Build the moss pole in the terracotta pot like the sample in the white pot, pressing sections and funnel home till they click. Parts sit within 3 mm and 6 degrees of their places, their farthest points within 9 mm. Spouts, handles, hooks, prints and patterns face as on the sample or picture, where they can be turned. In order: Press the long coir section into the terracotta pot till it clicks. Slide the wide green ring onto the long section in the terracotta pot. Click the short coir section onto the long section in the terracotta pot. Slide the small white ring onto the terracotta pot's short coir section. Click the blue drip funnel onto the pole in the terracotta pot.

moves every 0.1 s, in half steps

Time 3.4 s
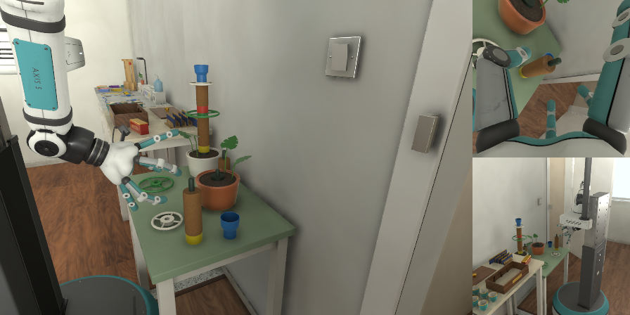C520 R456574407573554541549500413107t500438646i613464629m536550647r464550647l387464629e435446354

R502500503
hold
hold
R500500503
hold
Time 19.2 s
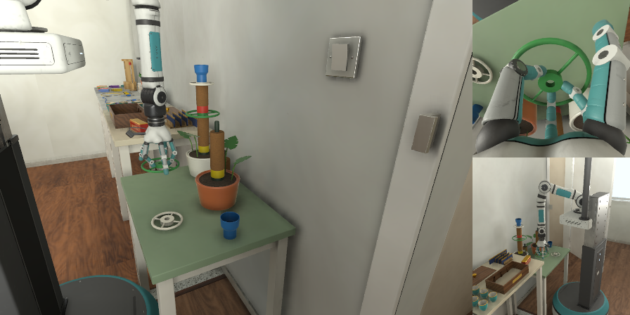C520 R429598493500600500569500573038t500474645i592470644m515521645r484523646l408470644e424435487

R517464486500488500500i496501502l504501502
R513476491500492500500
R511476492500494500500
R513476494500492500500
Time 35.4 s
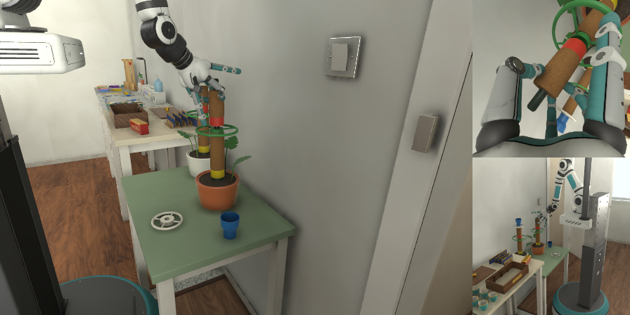C520 R484532470550569552430497571045t500470645i600468640m517526646r483526646l400468640e425392431

R500512503m481463472
R501510502
R501510502
R498512501
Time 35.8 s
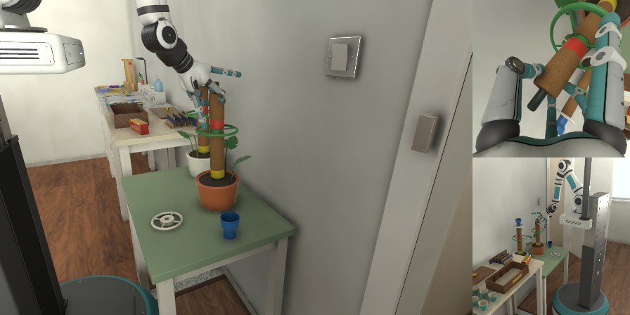C520 R485535470550569552430497571045t500470645i600468640m517526646r483526646l400468640e427394432

R498512501
R498516501
R500520503
R500524503t500541470m479467475r524468475
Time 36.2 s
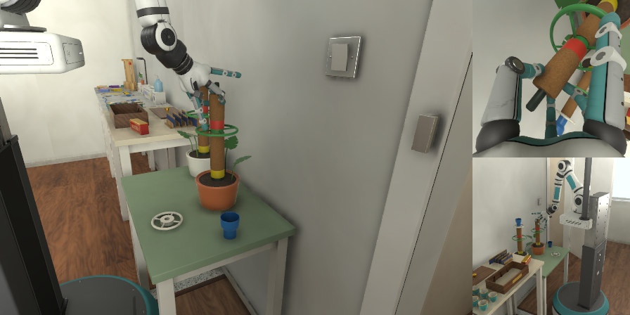C520 R484535470551568553430498571045t500470645i600468640m516526646r481525646l400468640e429394432

R498528504
R502502503500500500500
R501500504500500503500
R501504504
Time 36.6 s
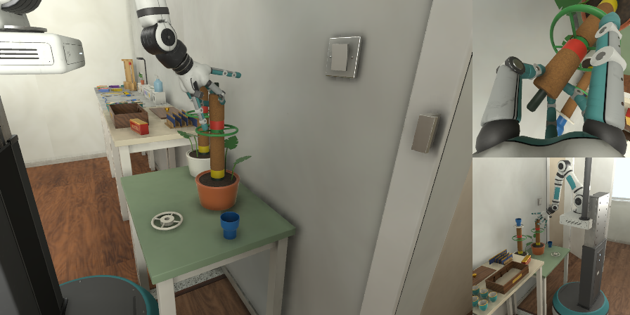C520 R485535470551568553429498571046t500471644i600468640m516527646r482526646l400468640e428394431

hold
Rt500539472m478466474r523466475
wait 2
R498502504500502503500
hold
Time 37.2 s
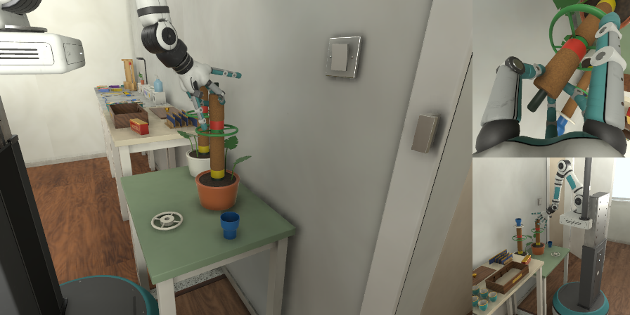C520 R484535470550569552430497571046t500471644i600468640m516527646r482526646l400468640e428394432

hold
R500498503
R500494503
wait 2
Rt500522488m487481489r512481490
R500494503t500501500m499500500r500499500
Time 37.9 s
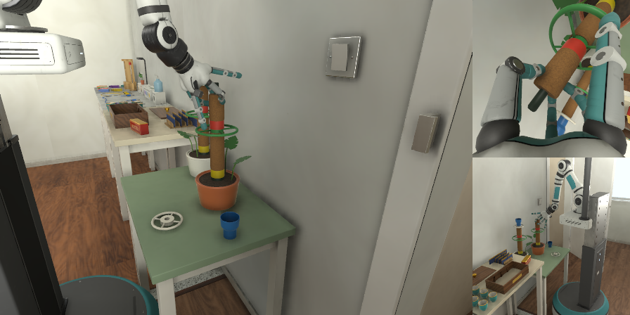C520 R485535470550569552430497572046t500471644i600468640m516526646r483527646l400468640e427393432

Rt500499500m500501500r499500500
Rm500501500r499500500
R498498501t500500499r499500499
Rm500500499
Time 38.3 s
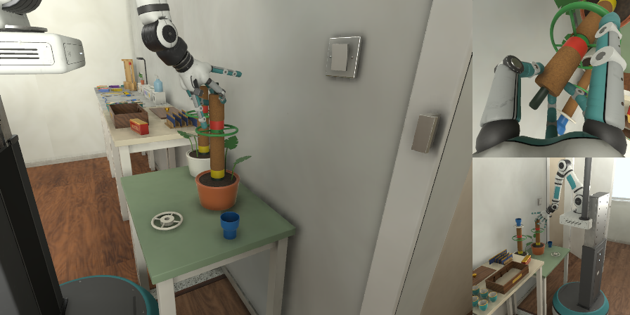C520 R485534470550569552430497571050t500467645i600468640m518528647r482528646l400468640e427393431

R494500499500500503500t500496500i501500499m503504500r497504500l499500499
R488500496497504507500t500490501i507498495m508508499r493508500l493498495
R477500492495508513500t500485501i508497494m508508500r492508500l492497494
R468500488494510519500t500491501i508497493r495505500l492497493
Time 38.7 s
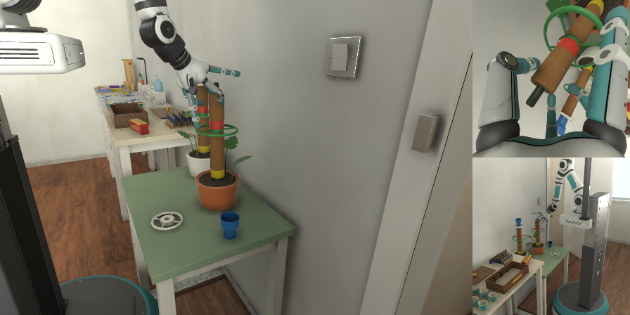C520 R481534469547574548433494574071t500455646i606466635m525535646r475535646l394466635e424391431

R461504483493514525500t500497501i506498495l494498495
R459510480492516527500
R465514481493514525500m501500500
R472516481492514520500i504499496l496499496
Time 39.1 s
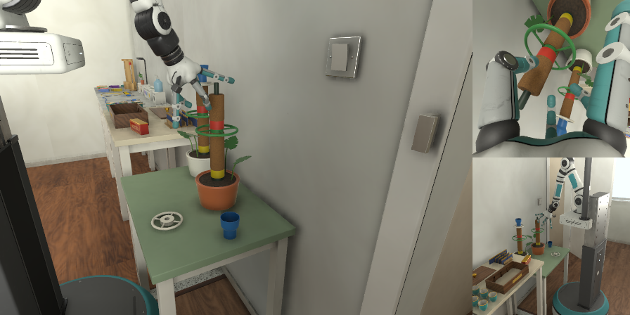C520 R472537464537584540444486582074t500455647i610464632m526537646r474536646l390464632e418388430

R481516487495510513500i503499497l497499497
R488512494497506509500i503499497l497499497
hold
hold
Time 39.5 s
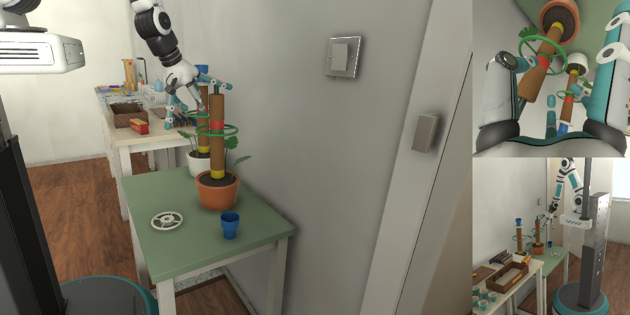C520 R470539462534587536448485584074t500455647i611464631m526536646r474536646l389464631e418388430

Ri503499497l497499497
hold
R500502500t500502500i502499498m499499500r500499500l498499498
R498506497500502503500t500505500m497496500r502496500
R491512491499506506500t500508500m495493500r504494500
R485524481495512511500t500505500m494492500r506492500
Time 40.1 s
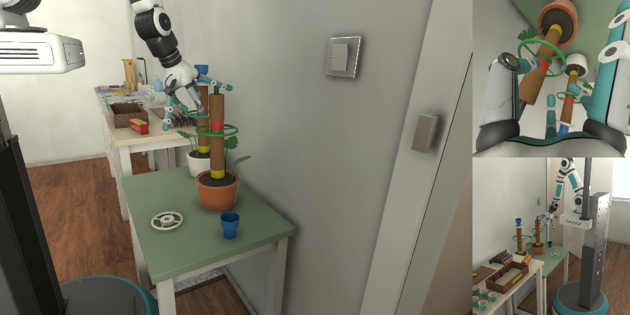C520 R469540460533588535451484585065t500460647i613463629m524533646r476533646l387463629e419388430

R479536470493518515500t500505500m497496500r502497500
R474548462494524519500t500505500m498497500r502497500
R466558455493526522500t500505498i499500500m498497499r502498499l501500500
R462566456492528520500t500515494i497501502m492489495r508489495l503501502
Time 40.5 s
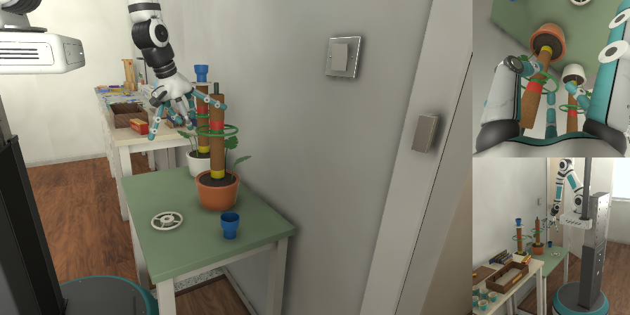C520 R463550452525593526468482593053t500466646i612463630m520528646r479528646l388463630e426393430

R463570460494532519500t500500501i501500499m499499500r501499500l500500499
R464578466494532519500t500504499i502500498m498497499r502497499l498500498
R468584471493532517500t500493503i502499498m503505503r497504503l498500498
R475590478493532515500i504499496
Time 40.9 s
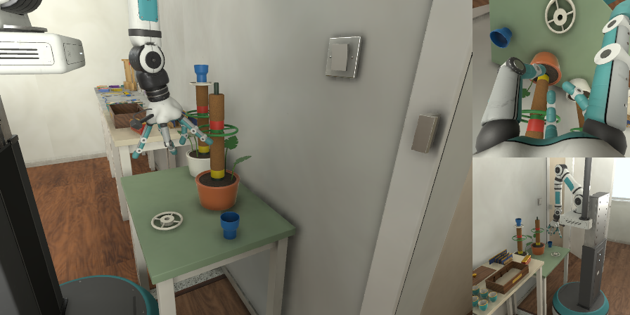C520 R455568443517597517494484599043t500471645i608465633m517524645r482525645l393465634e441405432

R477594484493534515500i504499496
R480596489492534513500
R481598491492534513500
R483600493492534513500l495498496
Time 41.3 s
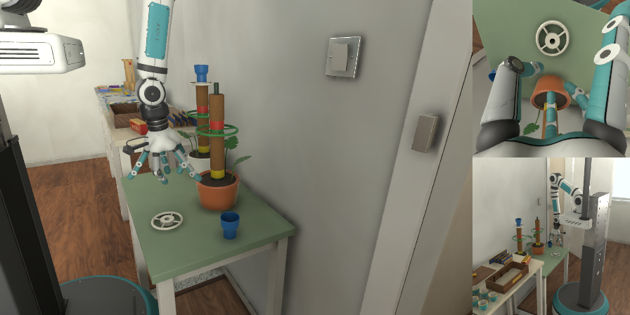C520 R451590440509599508522490597050t500467646i609465633m519527647r481527647l394466636e454426437

R484600494491532511500
R485590496492528510500
R488576496494524509500l496499497
R491552497495516506500l496499496
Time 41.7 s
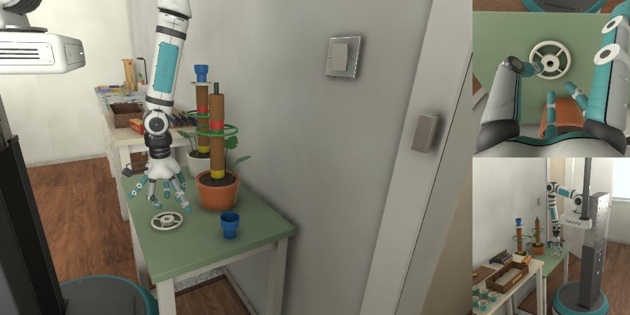C520 R447610438502600501543498590051t500466646i609465633m519527647r481527647l391464632e461447442

R494528499497510502500
R498512501498504501500
hold
R498500501500500500500
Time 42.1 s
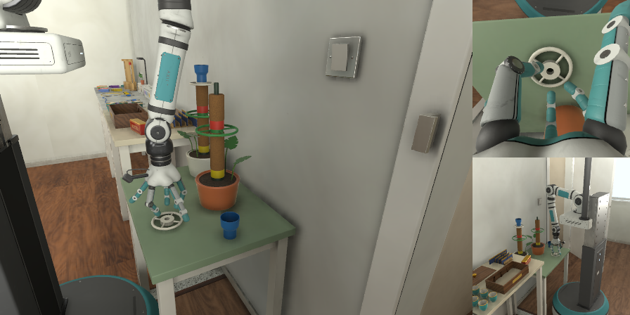C520 R447614438500600500547500588051t500466646i609465633m519527647r481527647l388464629e461451443

hold
hold
R501516502
R503534500
